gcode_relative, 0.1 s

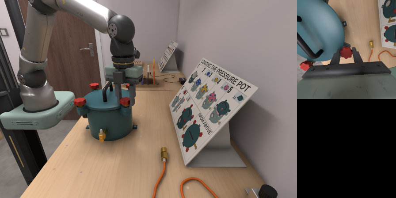R 539 -259 165, 0 1 -100, 96 -28 0, 37. Base. Camera 619 -741 396, 0 91 -42, 100 1 1

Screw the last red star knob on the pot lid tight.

G91 G1 X0.0 Y0.0 Z0.0 A0.1 B0.0 C-12.9 S31.7
